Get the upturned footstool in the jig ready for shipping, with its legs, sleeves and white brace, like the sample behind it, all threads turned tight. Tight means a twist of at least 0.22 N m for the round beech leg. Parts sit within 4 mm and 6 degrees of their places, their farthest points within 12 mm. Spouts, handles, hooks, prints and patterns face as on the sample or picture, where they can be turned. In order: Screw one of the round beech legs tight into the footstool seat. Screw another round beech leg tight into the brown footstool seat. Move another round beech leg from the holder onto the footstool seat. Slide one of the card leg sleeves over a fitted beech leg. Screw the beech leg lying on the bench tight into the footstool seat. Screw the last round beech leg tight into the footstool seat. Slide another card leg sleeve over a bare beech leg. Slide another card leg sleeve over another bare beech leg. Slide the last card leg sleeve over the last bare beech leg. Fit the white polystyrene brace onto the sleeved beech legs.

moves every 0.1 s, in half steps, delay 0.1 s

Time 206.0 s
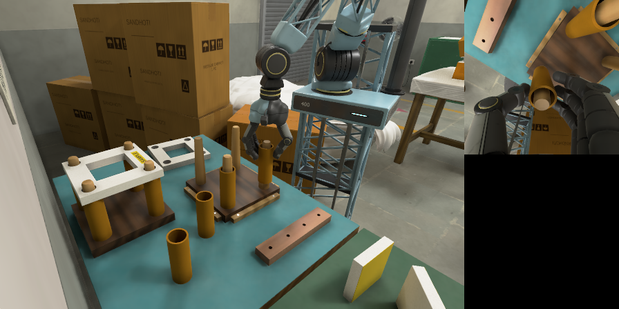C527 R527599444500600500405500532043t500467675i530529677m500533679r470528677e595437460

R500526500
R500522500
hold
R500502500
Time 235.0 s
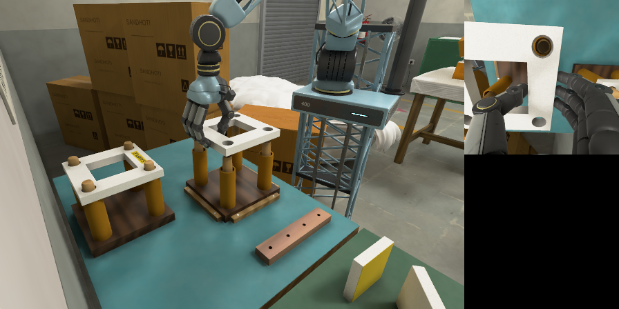C527 R484581436500600500421500438047t500464675i530534678m500534678r470534678e571441460

R501524502
R498524501
R499524498
R500524500
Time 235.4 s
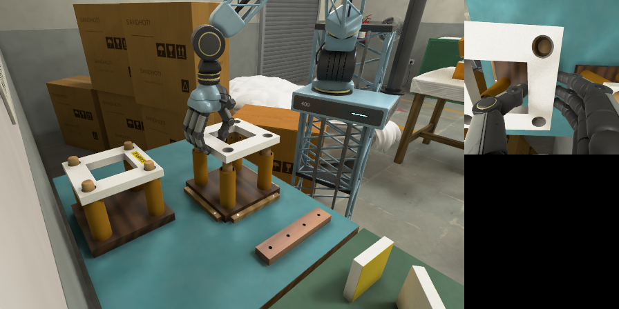C527 R484586436500600500421500438047t500464675i530534678m500534678r470534678e569443459

R501526502
R501526502
R500526500
R500522500
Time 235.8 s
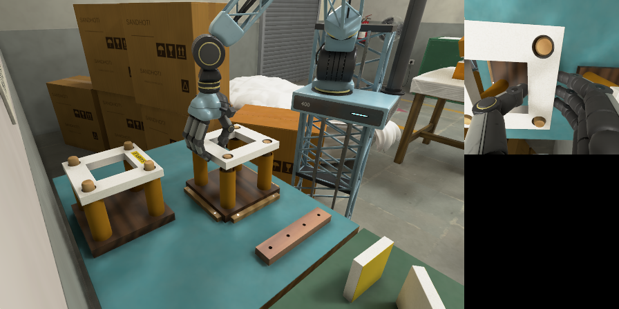C527 R484591436500600500421500438047t500464675i530534678m500534678r470535678e567445457

R501514502
hold
hold
Rt500504499i500496499m500496499
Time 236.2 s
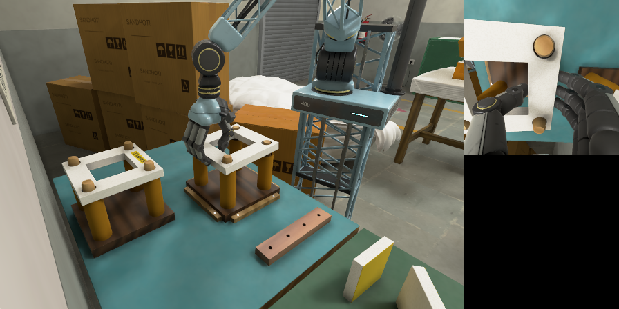C527 R484594436500600501421500438047t500465675i530535678m500535678r470535678e566446455

Rt500501500i500499500m500499500r500499500
Rt500499500i500501500m500501500r500501500
hold
Rt500499500i500501500m500501500r500501500
Rt500499500i500501500m500501500r500501500
Rt500496500i500503500m500503500r500503500
Rt500496500i500504500m500504500r500505500
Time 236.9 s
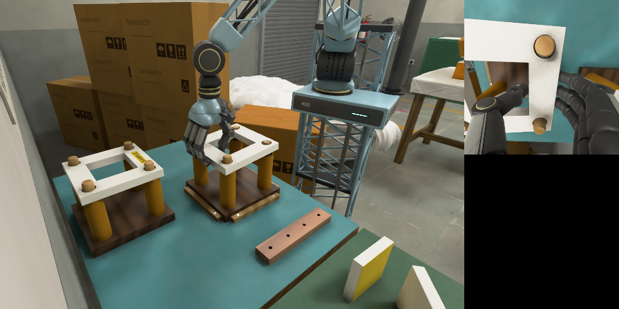C527 R484594436500600500421500438050t500464675i530537678m500537678r470537678e566446456

Rt500496500r500503500
Ri500501500
R500498500t500497501i500501500
R500490500t500494501i500504500m500504500r500504500
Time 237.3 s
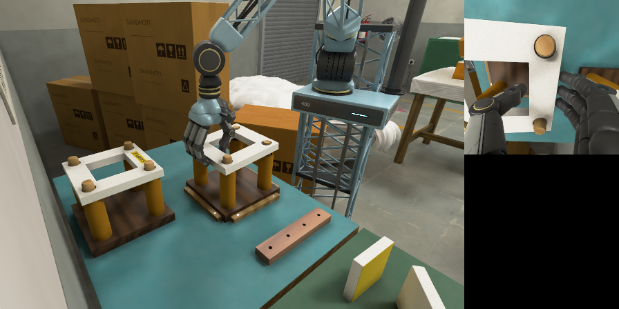C527 R484594436500600500421500438058t500459675i530540678m500541678r470540678e566446456

R500480500t500491501i500507500m500507500r500507500
R500472500t500489500i500510500m500510500r500510500
R500468500t500488500i500511500m500511500r500511500
R503464501t500488500i500512500m500512500r500512500
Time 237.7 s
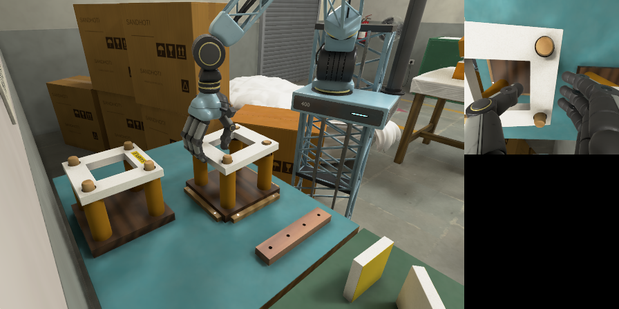C527 R484589436500600500421500438078t500449676i530550678m500550678r470550678e568444458

R507460505t500488500i500512500m500512500r500512500
R519466515t500487500i500512500m500511500r500512500e528480519
R530480523t500488500i500511500m500510500r500511500
R536492526
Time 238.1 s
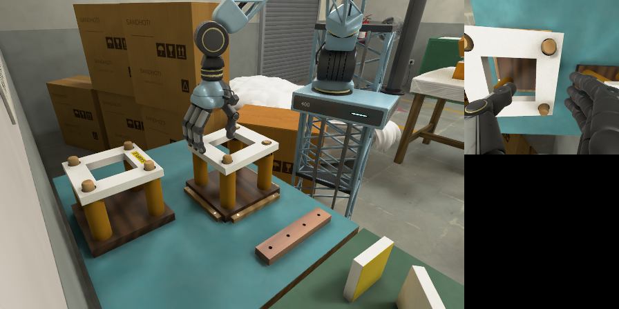C527 R487583438500600500421500438103t500436676i530563678m500563679r470563679e572440461

R536498531
R536498531
R537502528
R535512524
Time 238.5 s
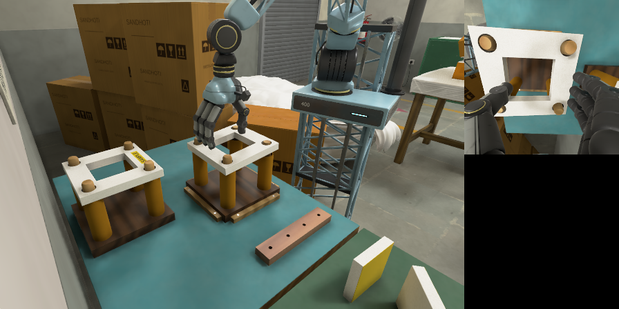C527 R495582444500600500421500438113t500430676i530568678m500567679r470568679e577436467

R529522521
R515524512
R505522506
R501520502
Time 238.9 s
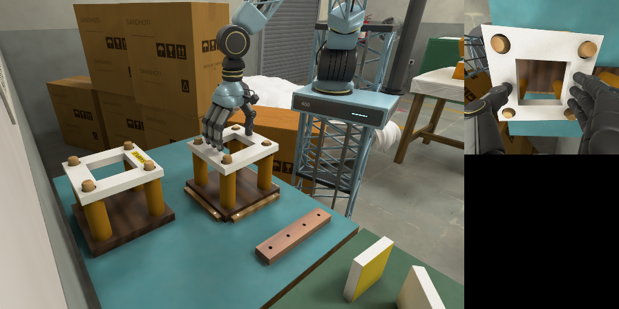C527 R500587448500600500421500438114t500430676i530568678m500567679r470568679e577434469

R500518500
R500516500
R500518500
Rm500501500
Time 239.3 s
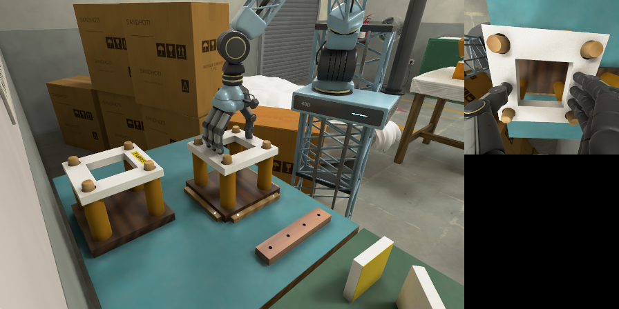C527 R500589448499600500421499438115t500429676i530568678m500567678r470568678e576435468

R500514500
hold
Rt500501500
Rm500501500r500499500
R500510500
R500498500i500499499
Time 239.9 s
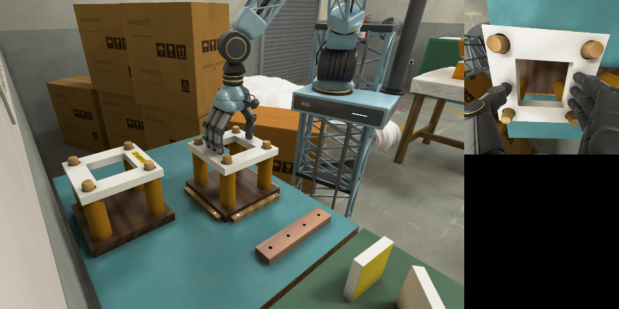C527 R500589448499600500421499438116t500429676i530569678m500568678r470569678e576435468

R500480500
R500450500
R500428500i500501500e534476534
R498420501i500501501e534474539
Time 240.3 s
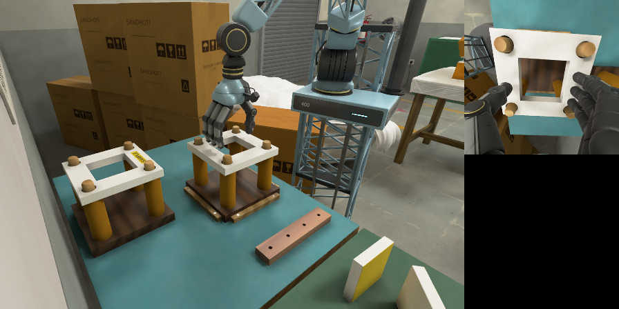C527 R500580448500600500421500438116t500430676i530567677m500569678r470568678e581432474

R499424498e529476541
R499440498
R501458502m500499500
R500478500
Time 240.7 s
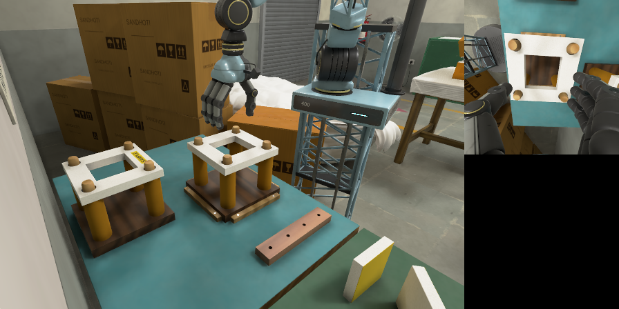C527 R500567448500600500421500438116t500430676i530568678m500569678r470568678e585428480

hold
hold
hold
hold
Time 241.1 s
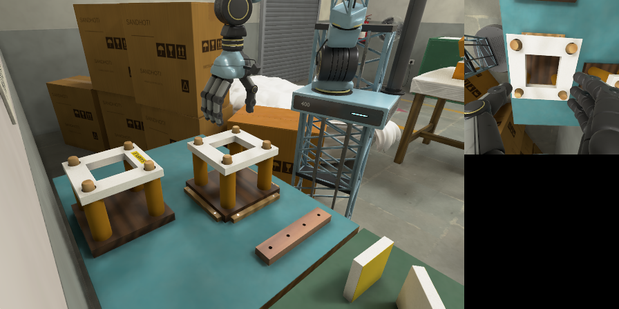C527 R500566448500600500421500438115t500430676i530568678m500568678r470568678e586427482

hold
hold
hold
hold
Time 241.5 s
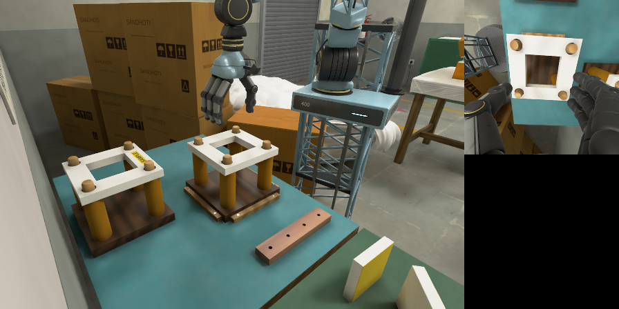C527 R500566448500600500421500438115t500430676i530568678m500568678r470568678e586427482

hold
hold
hold
hold
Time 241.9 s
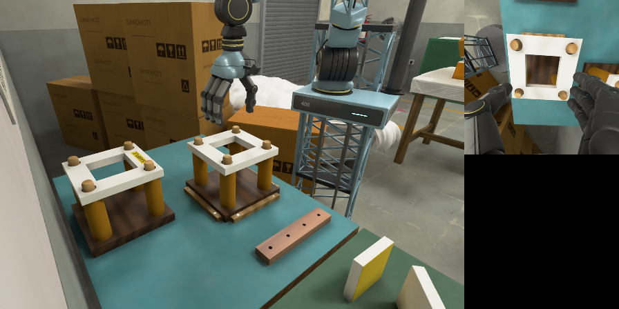C527 R500566448500600500421500438115t500430676i530568678m500568678r470568678e586427482

done
